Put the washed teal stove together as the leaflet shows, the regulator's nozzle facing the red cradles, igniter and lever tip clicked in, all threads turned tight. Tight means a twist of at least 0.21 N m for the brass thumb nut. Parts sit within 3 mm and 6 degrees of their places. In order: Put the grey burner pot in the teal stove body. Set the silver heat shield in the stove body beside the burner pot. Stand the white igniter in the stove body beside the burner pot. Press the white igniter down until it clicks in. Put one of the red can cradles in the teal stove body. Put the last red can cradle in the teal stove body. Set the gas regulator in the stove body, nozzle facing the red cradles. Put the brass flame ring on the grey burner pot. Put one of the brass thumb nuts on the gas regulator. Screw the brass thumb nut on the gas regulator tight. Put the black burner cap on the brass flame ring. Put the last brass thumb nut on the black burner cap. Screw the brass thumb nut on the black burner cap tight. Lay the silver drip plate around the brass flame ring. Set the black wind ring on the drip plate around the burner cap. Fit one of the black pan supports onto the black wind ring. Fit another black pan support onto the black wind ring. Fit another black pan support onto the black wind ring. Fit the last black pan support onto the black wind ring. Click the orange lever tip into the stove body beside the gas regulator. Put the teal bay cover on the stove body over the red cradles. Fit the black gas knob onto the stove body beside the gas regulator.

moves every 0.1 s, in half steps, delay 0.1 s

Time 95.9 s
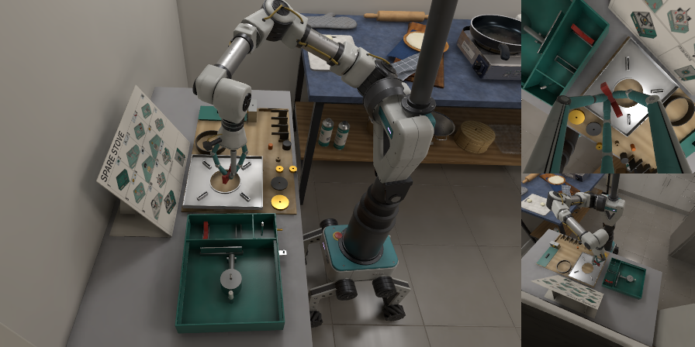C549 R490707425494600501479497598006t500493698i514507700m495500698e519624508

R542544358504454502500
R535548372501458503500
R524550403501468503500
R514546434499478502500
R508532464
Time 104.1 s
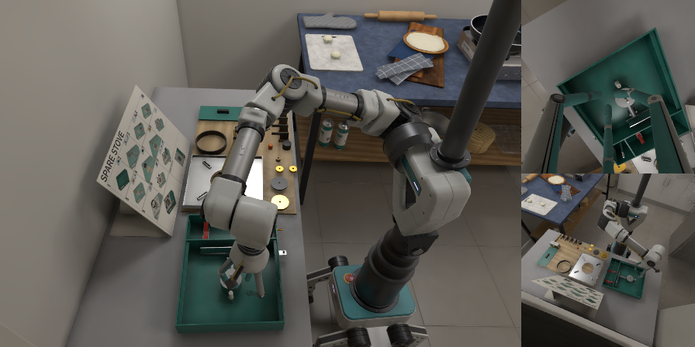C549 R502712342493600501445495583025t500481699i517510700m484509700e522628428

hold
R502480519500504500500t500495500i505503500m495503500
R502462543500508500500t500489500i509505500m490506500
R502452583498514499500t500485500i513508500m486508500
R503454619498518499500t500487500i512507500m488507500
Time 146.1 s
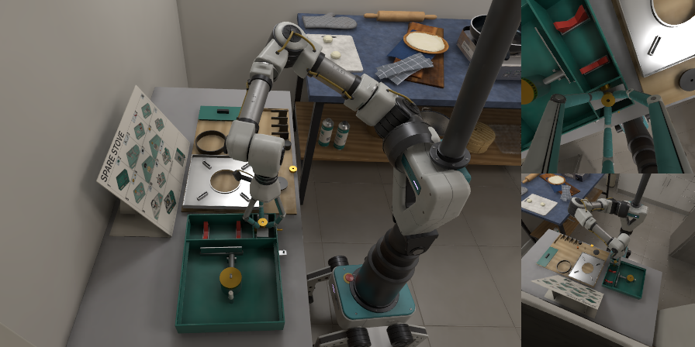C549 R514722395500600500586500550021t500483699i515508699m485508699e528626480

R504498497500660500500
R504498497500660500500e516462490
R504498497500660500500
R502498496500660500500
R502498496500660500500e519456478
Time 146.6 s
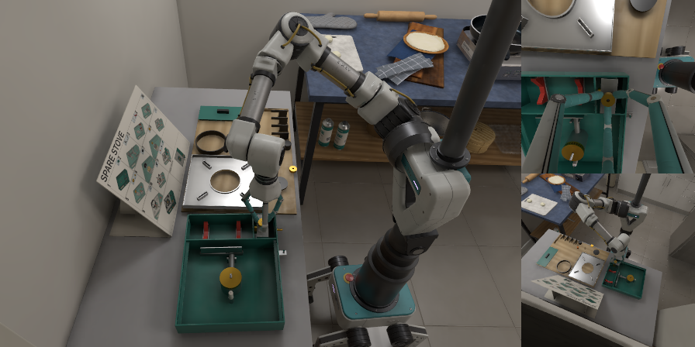C549 R514722395500600500584500445021t500483699i515508699m485508699e531618477

R502496496500650500500t500508498i489498497m510493496
R501496498500610500500t500503499i496499499m503498499
R501498498500562500500t500499500i501500500m499500500
R501498498t500499500i501501500m499501500
Rt500498500i501502500m498501500
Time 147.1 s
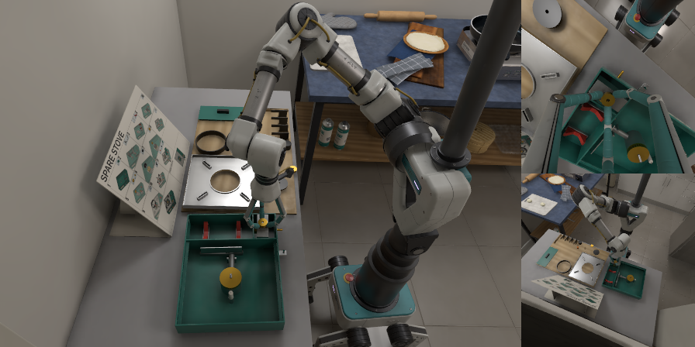C549 R514721394500600500509500400024t500482699i516508699m484509700e534610472

R503498499500502500500t500498500i501502500m498501500
Rt500497500i502502500m497501500
R503498499t500498500m497501500
Ri502501500m498501500
Rt500499500
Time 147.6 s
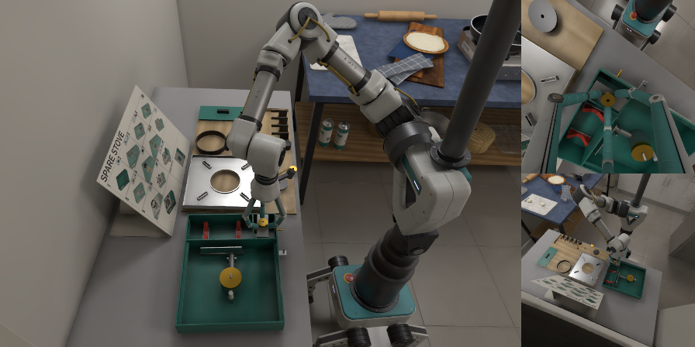C549 R514721395500600500506500400032t500478699i519511699m480511700e535610472

R501498498500492500500m500501500
R501498498500450500500
R501498498500402500500
R503498499500366500500e481544526
R503496499500348500500
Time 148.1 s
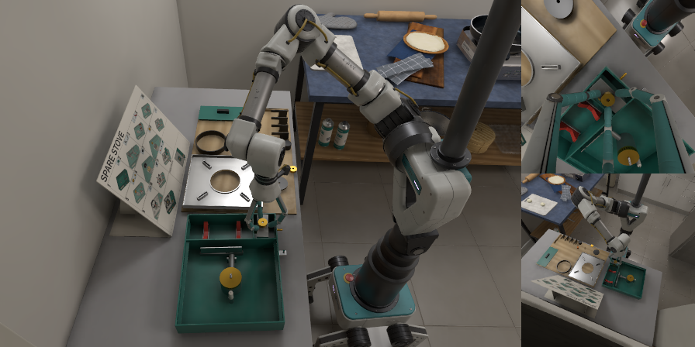C549 R514721394500600499545499411033t500477699i520511699m480512700e533614475

R504496497499342502500
R502496496499340502500e482546520
R501498498499340502500
R503498499501342503500
R503498499501342503500
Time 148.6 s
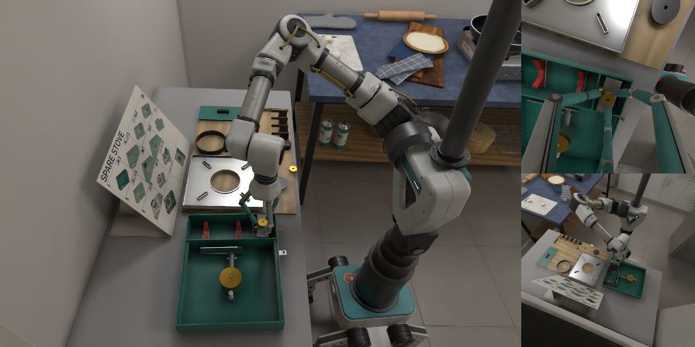C549 R514721394500600499600500500033t500477699i520511699m480512700e529623479

R501498498502340501500e485542513
R502498496500340500500
R501498498500340500500e490532511
R503498499500340500500
R503496499499340502500
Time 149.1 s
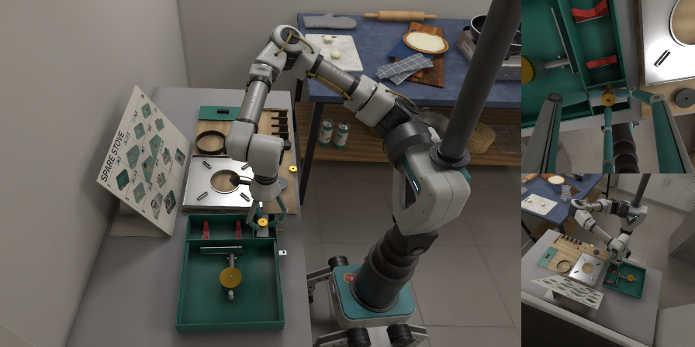C549 R514721394501600500555500584033t500477699i520511699m480512700e527629480

R504498497499340502500
R501500498499340502500e492532507
R501500498500340500500
R503498499502340501500
R503498499500340500500e494530508
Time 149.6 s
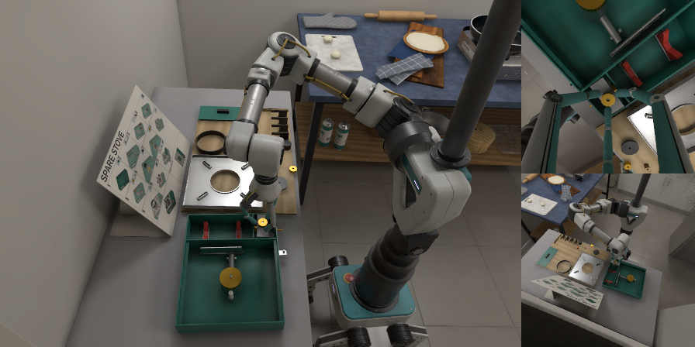C549 R514721394500600500440500580033t500477699i520511699m480512700e525636482

R503498499499340502500
R503498499500340500500
R504498497499340502500e496524505
R501498498502342501500
R501498498500342500500t500502500i497499500m503498500
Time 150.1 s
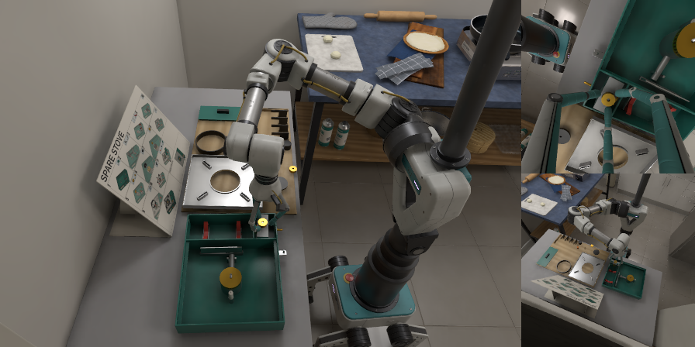C549 R514721394500600499400500493033t500477699i520511699m480512700e524641483

R503498499500340500500t500504500i496498500m505497500e496526505
R504500497500348500500t500504500i496498500m505497500
R501498498499390502500t500504500i496497500m505497500
R504498497t500504500i500499500m501500500
Rt500502499i497498499m505498498
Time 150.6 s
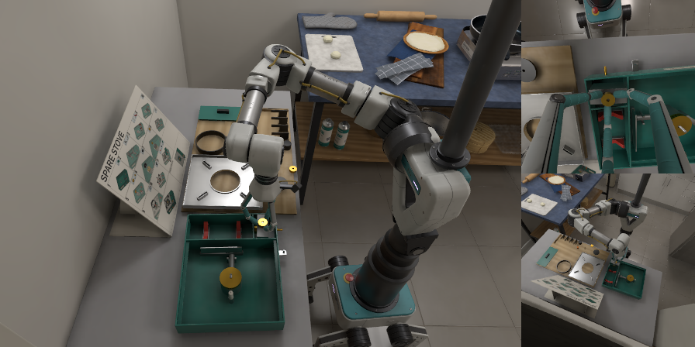C549 R514721395500600499450499414024t500481700i516509700m484508700e523645483

R502498496502496501500t500506498i491495497m511496496
R502498496t500510496i486492494m516493494
Rt500509497i489494495m514494495
R504498497500500500500i489494496
hold
R504496497500526500500i488494496
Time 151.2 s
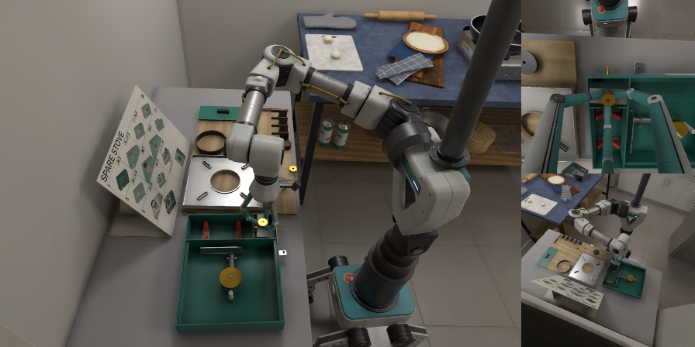C549 R514722395500600500454500411022t500483699i515509699m485507699e523645483

R504496497500574500500t500509497i487493496m515494495e505488504
R502498496500618500500
R502498496500644500500m515493495
R502498496500654500500i486495495e505482503
R501498498500658500500
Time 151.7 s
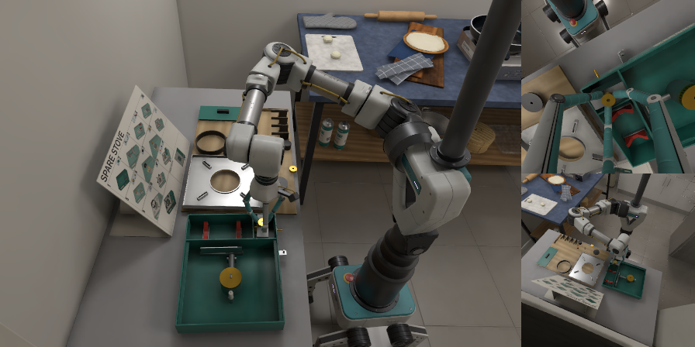C549 R514722395500600500411500454022t500482699i516508699m485509699e523643482

R501496498500660500500
R501498498500660500500e507478503
R501498498500660500500m514491495
R501496498500660500500
R503498499500660500500e510472503
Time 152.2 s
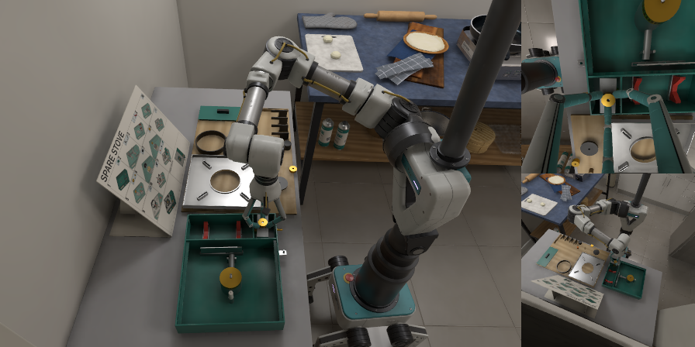C549 R514722394500600500419500558022t500482698i515508699m485508699e524638482

R501498498500660500500
R503498499500660500500
R503498499500660500500
R503496499500660500500i486496496e511472496
R503496499500660500500
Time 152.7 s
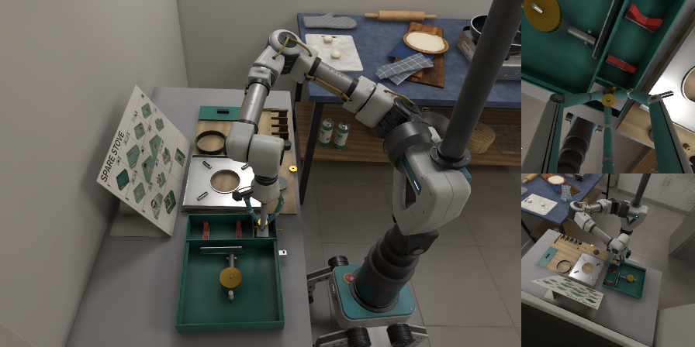C549 R514722394500600499527500596021t500482698i515508699m485507699e526632481

R503496499500658500500
R503498499500658500500e512468494
R503498499500660500500
R503498499500660500500m515494495e515460492
R503498499501660498500
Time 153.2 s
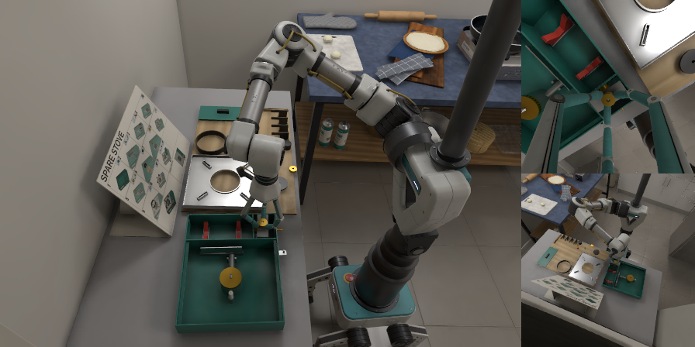C549 R514722394500600499598500519021t500482698i515509699m485507699e528625479

R503498499501660498500
R503496499501660498500e516460485
R503496499500660500500
R504498497500658500500
R504498497500658500500i486494495
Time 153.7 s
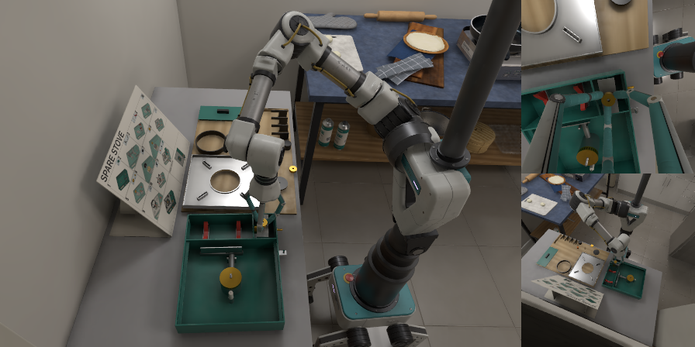C549 R514722395500600500561500421021t500483698i515509699m485508699e532616476

R504496497500632500500t500505499i493497498m508497498e518462482
R504496497500586500500t500501500i500501500m500500501
R504496497500542500500t500499500i501501500m499500500
Rt500499500m499501500
Rt500498499i502501500m499501499
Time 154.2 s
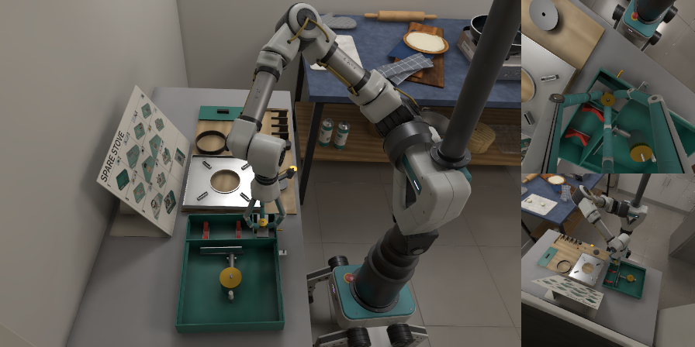C549 R514722394500600500507500400025t500481699i516510699m483509700e534611473

Ri502502500m498501499
Rt500498500
Rt500499501i502501500m497502500
R501498498500474500500t500499501
R501498498500426500500
R503498499500382500500t500499500
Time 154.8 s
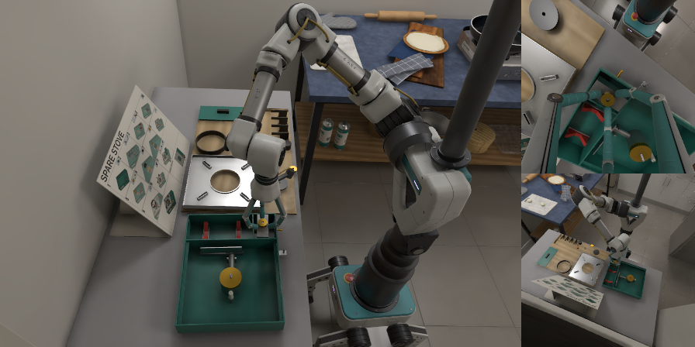C549 R514721394500600499519499402032t500478699i520512699m480511699e533612474

R503498499500354500500e480546524
R503498499502344501500
R501498498501342503500
R501498498499340502500
R501498498499340502500e485544517
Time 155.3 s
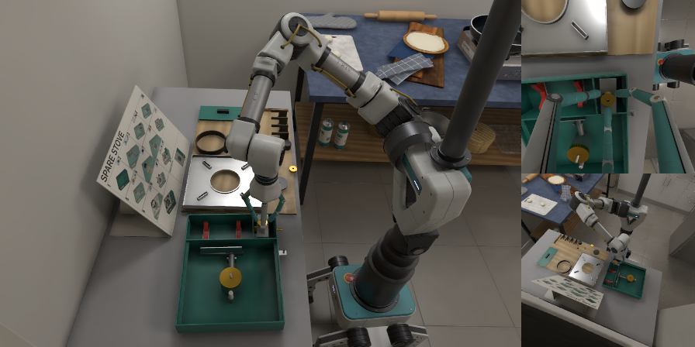C549 R514721394500600500590500457033t500477699i520512699m480511699e530619477

R503498499500340500500
R504498497499340502500
R504498497502340501500e487538514
R501498498501340503500
R501498498500340500500
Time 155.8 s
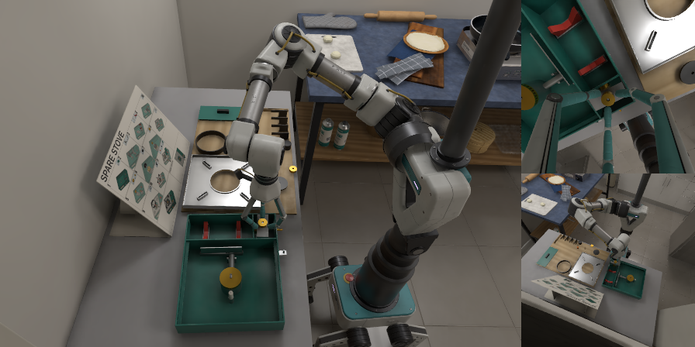C549 R514722394500600500579500562033t500477699i520512699m480511699e527628480

R501498498500342500500e490536511
R503498499500342500500
R503498499499340502500e494528508
R504496497499340502500
R503498499500340500500
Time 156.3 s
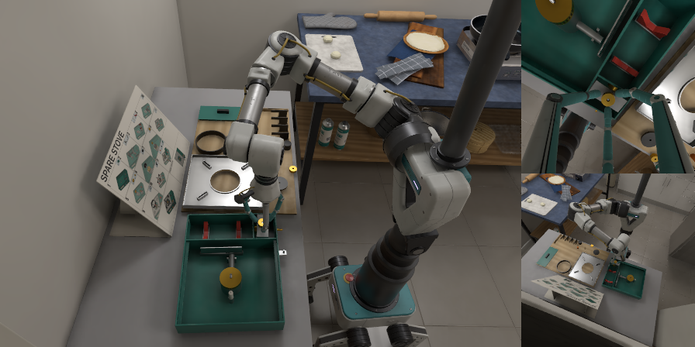C549 R514721394500600499470500595033t500477699i520512699m480511699e525635482

R503498499500340500500e494530508
R501498498500340500500
R501498498499340502500
R503498499499340502500e497524507
R503500499501340503500
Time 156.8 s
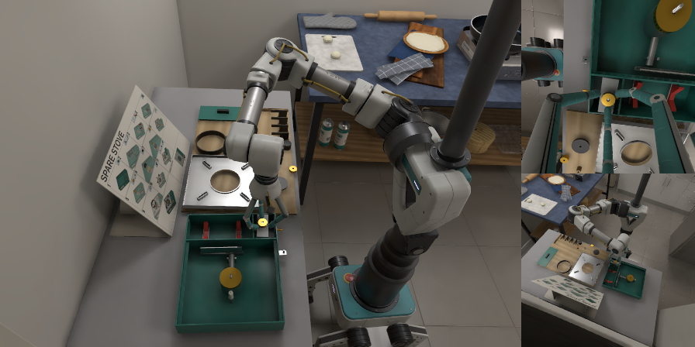C549 R514721394500600499403500526033t500477699i520512699m480511699e524640482

R503498499502340501500
R504500497502340501500t500504500i496498500m504498500e495524502
R502500496500340500500
R501498498500368500500t500504500i496498500m504498500
R501498498500416500500t500504500i496497500m504498500
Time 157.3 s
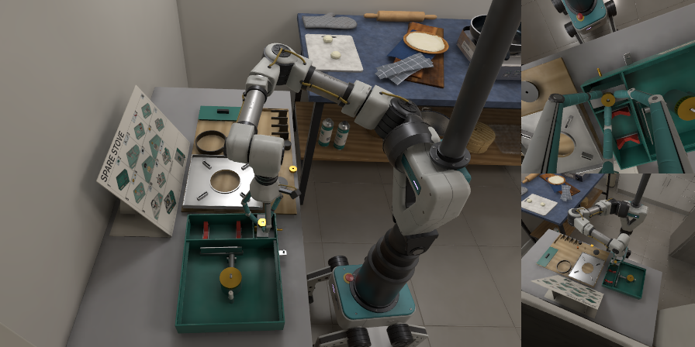C549 R514722394500600499440500420025t500480699i516510699m483509699e523645483

Rt500499500i500499500m501500500
Rt500503499i494496498m506498498
R504498497t500507497i489493495m511495496
Rt500510497i486491495m514493495
hold
R504496497500502500500
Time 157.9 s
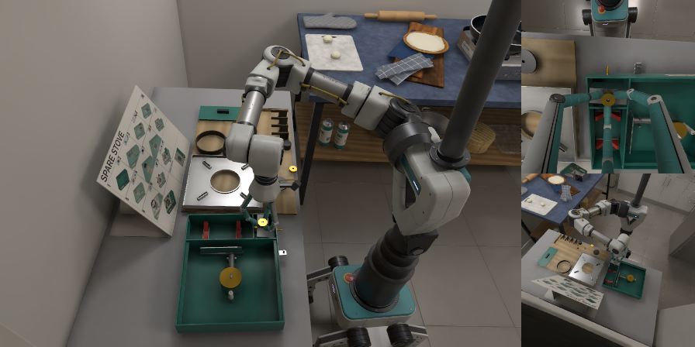C549 R514722394500600500455500411021t500483698i515509699m484507699e523646483

hold
Rm514494495
R503498499500508500500
R503498499500548500500e504492502
R503498499500596500500
R504496497500634500500
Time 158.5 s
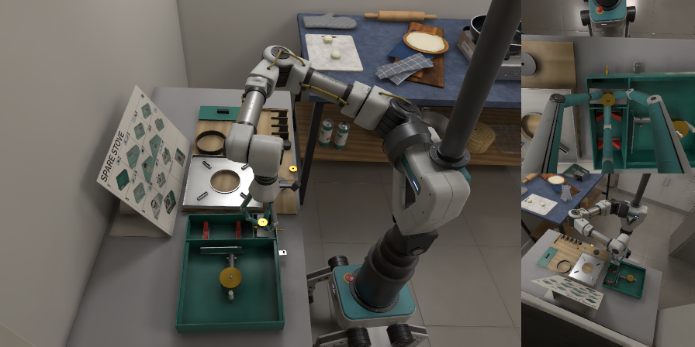C549 R514722395500600499449500414021t500483698i515509699m485508699e523646483

R504498497500652500500e504482500
R504498497500658500500
R504496497500660500500e506476501
R504496497500660500500i486493495
R502498496501660498500e505478498
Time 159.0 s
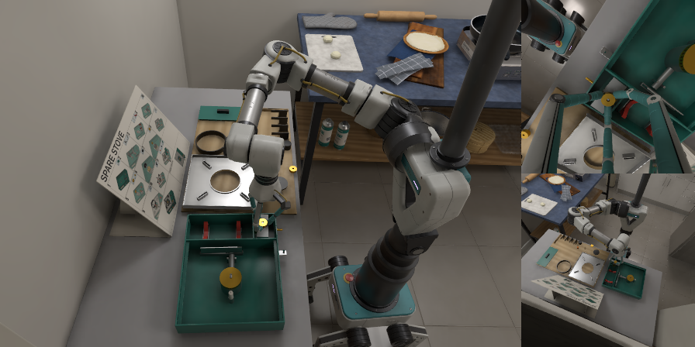C549 R514722395500600500400500507021t500483698i515509699m485508699e524640482

R502498496500660500500
R501498498500660500500e507476499
R501496498500660500500
R501496498500660500500e510472503
R501496498500660500500
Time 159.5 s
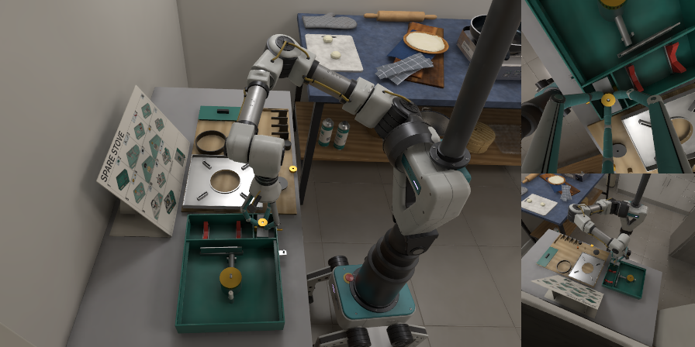C549 R514722394500600500452500588021t500483698i515509699m485508699e525636482

R501498498500660500500
R501498498500660500500e510472498
R501498498500660500500
R503496499500660500500
R503498499500660500500e512468494
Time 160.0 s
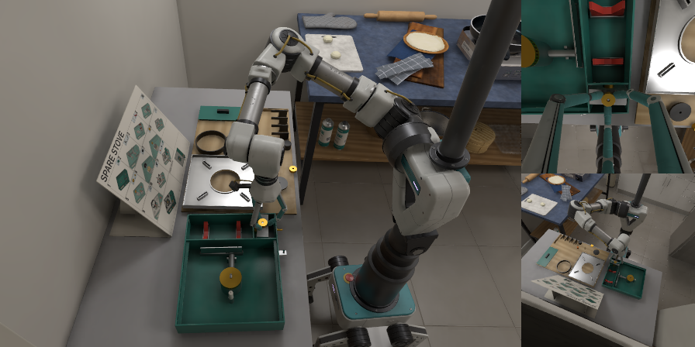C549 R514722394500600500557500582021t500483698i515509699m485508699e526630480

R503498499500660500500
R503498499500660500500e513464491
R503498499500658500500
R503498499500658500500e515462487
R503496499501660498500
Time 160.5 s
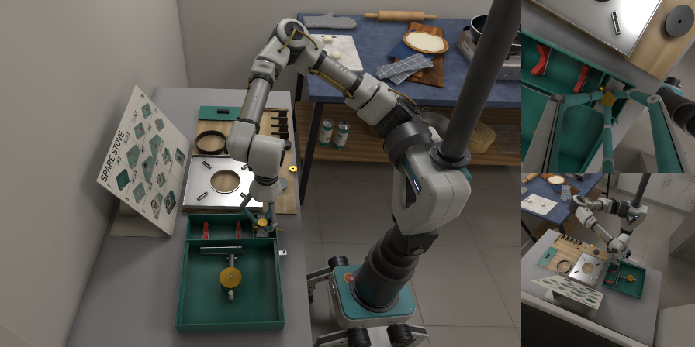C549 R514722394500600500599500486021t500483699i515509699m485508699e529623478

R503496499501660498500e518458486
R503498499500660500500
R503496499500652500500t500506498i489495496m510495497
R503496499500610500500t500502499i496498499m503498499
R503496499500562500500t500499500i501500500m499500500
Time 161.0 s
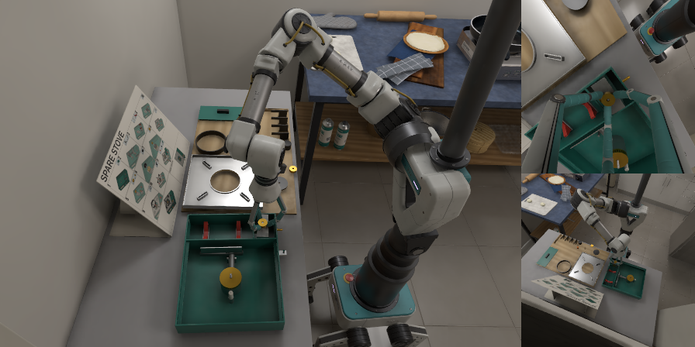C549 R514722394500600500533500406022t500483699i515509699m485508699e532614474

Rt500499500m499501500
R503498499500508500500t500498500i501501500m499501500
Rt500498500i502501500m498501500
Rt500498500i502501500
Ri503502500m498501500
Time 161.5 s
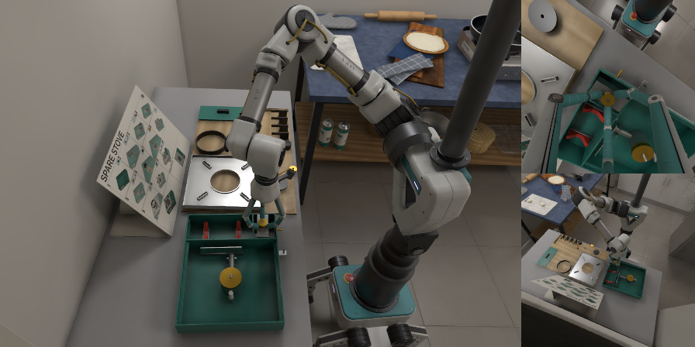C549 R514722395500600500506500400027t500480699i517510700m482509699e533612473

R501498498500492500500m499501500
R501498498500452500500t500499501m499501500e494514508
R502498496500404500500m499501500
R504498497499366502500t500499500
R504496497499350502500t500499500
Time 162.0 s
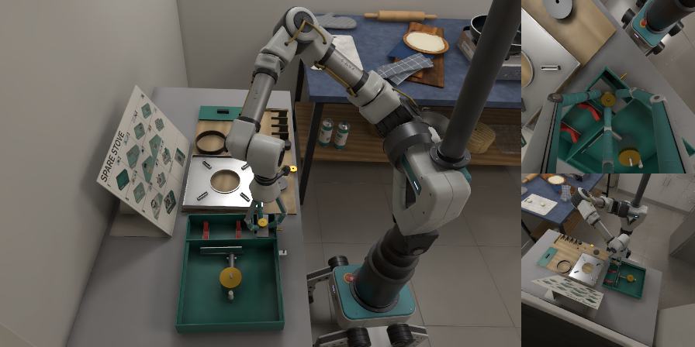C549 R514722394500600500544500410033t500477699i520512700m480511699e532616475

R503496499499346502500e483544521
R503496499502344501500
R503498499502344501500
R501498498500344500500
R501498498500344500500e487540518
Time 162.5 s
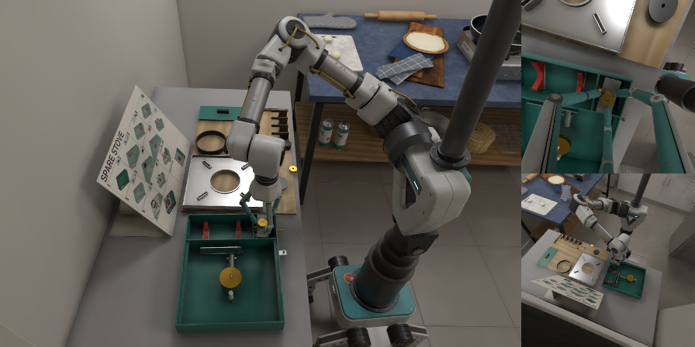C549 R514722394500600500599500486033t500477699i520512700m480511699e529622478

R501498498500342500500
R503498499499342502500
R501498498499342502500e491534514
R503498499499344502500
R503498499499344502500
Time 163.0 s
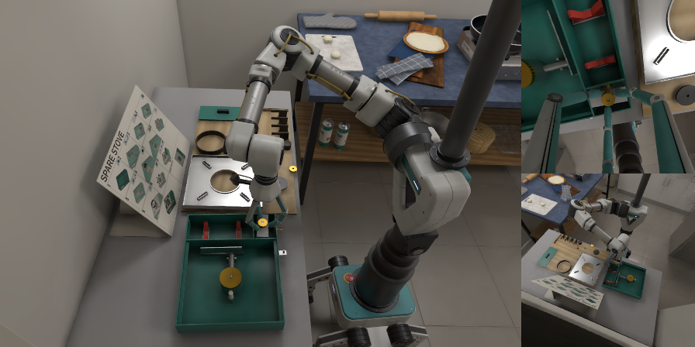C549 R514722395500600499549500587033t500477699i520512700m480511699e526631481

R504498497500344500500e492530507
R501498498502342501500
R501498498502342501500
R504498497500342500500
R503498499500344500500e494530508
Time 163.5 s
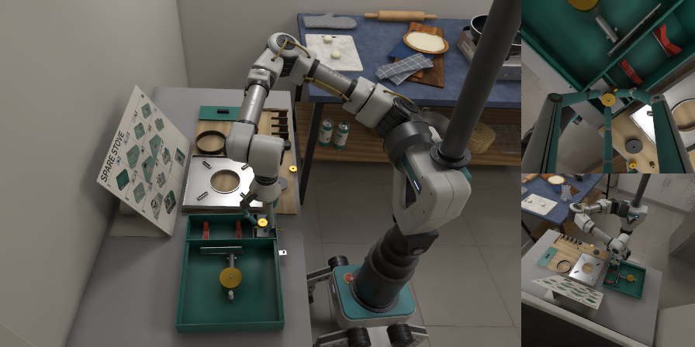C549 R514722394500600500446500584034t500477699i520512700m480511699e524637482

R503498499500344500500
R501498498499344502500e497522510
R501500498500342500500
R501500498500342500500
R504498497500344500500e496524505
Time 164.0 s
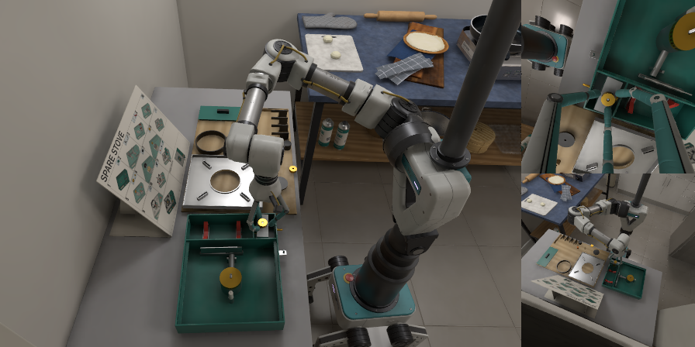C549 R514722395500600500400500502034t500477699i520512700m480511699e524641483

R504498497500344500500
R503498499499352502500
R503498499499390502500
hold
hold
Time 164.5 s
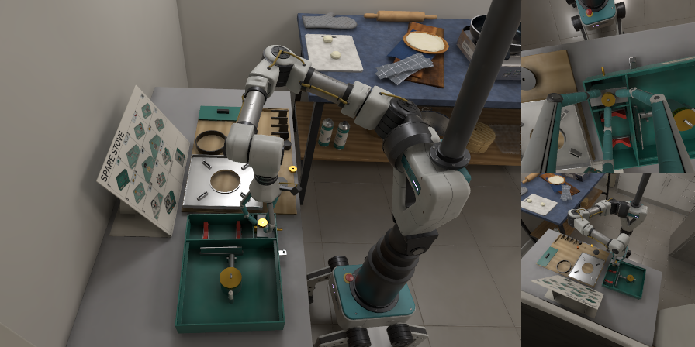C549 R514722395500600499441499419033t500477699i520512700m480511699e523646483

R502498496
hold
hold
Rt500505500i496497500m504498500
hold
Rt500505500i496497500m504498500
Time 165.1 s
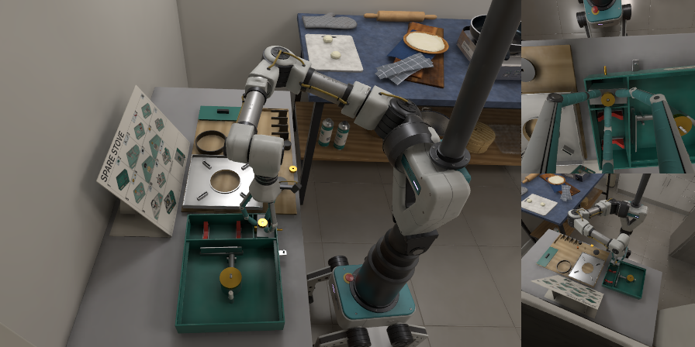C549 R514722394500600499446499416028t500480699i518510700m482510699e523646483

Rt500505500i496498500m504498500
Rt500502499i497499499m502499499
Rt500505498i492496497m508496497
Rt500509496i488493495m513493495
Rt500510497
R503498499502522501500e502494501
R503498499500562500500
R504498497500600500500i488493496e504484500
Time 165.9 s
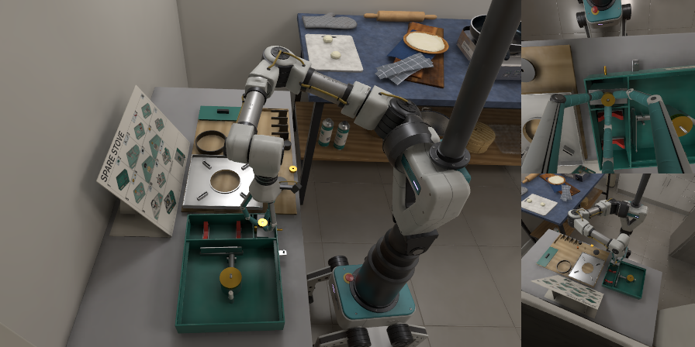C549 R514722395500600499442499419022t500483699i515509699m485509699e523645483

R504498497500624500500
R504496497501634498500
R502498496501636498500e504482497
R501498498500638500500
R501496498500638500500i487493495m512492495
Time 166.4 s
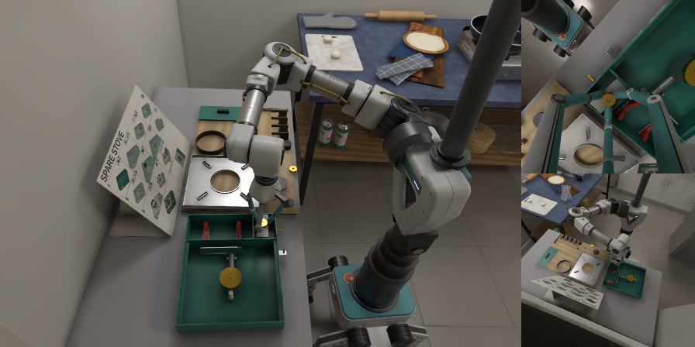C549 R514722395500600500402500481022t500483699i515509699m485509699e523643482

R503498499500638500500i486493495
R501498498500636500500m512492496e505484503
R501498498500636500500t500510497
R501496498500636500500e507476499
R501498498500638500500
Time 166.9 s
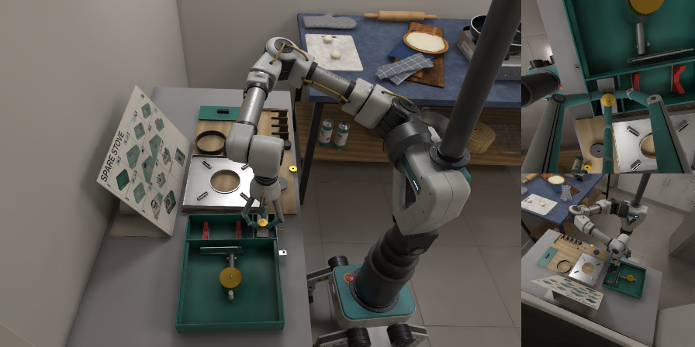C549 R514722394500600500427500569022t500483699i515508699m484509699e524639482

R501498498500638500500
R503498499500638500500e507478499
R503498499500638500500
R503498499500614500500
R503498499500574500500
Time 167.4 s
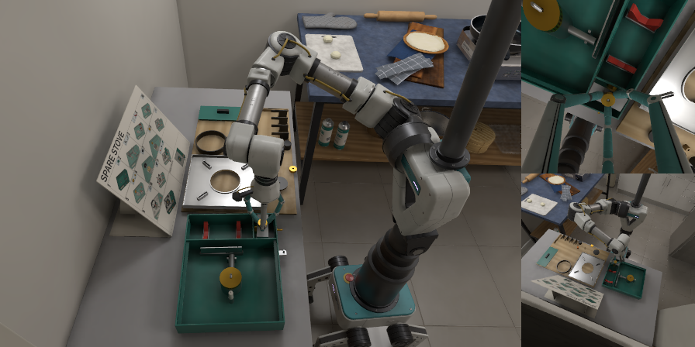C549 R514722394500600499514501599022t500483699i515509699m484509699e525634481

hold
hold
hold
hold
R501496498500524500500t500512496i483490493m516491494
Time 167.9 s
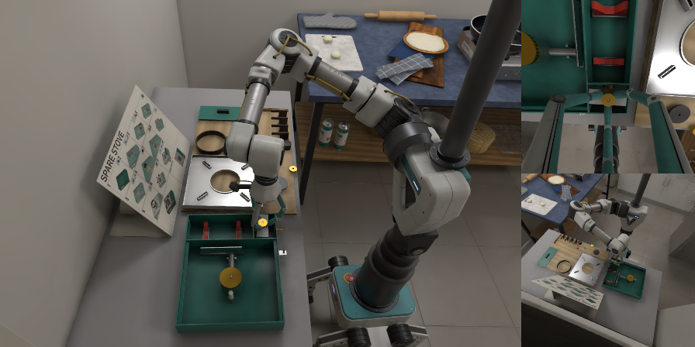C549 R514722394500600499545501589022t500483699i515508699m485508699e526632481

R501496498500546500500t500520493i473485488m526485489e505486498
R501496498500566500500t500523491i470483486m529483486
R503496499502572501500
R503498499500574500500
R503496499500570500500i469483486
